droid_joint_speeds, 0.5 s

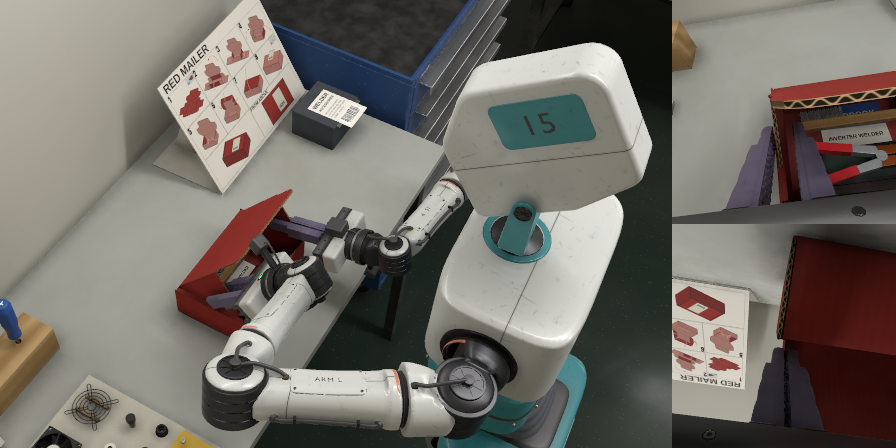R joints 39 34 -82 118 -35 -82 87, 531 -102 102, 98 0 -21, 0 100 -1, 2. L joints 95 32 -113 119 -144 75 102, 536 108 107, 71 0 -70, -1 -100 -1, 20. Torso joints 393. Base. Camera -9 868 1477, 25 -58 -78, -89 -46 6

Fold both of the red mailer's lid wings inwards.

[0.00, 0.00, 0.00, 0.00, 0.01, 0.00, 0.00, 1.00, 0.23, 0.07, 0.10, 0.38, 0.23, 0.24, 0.05, 0.61, -0.002, 0.000, 0.000, 0.000]
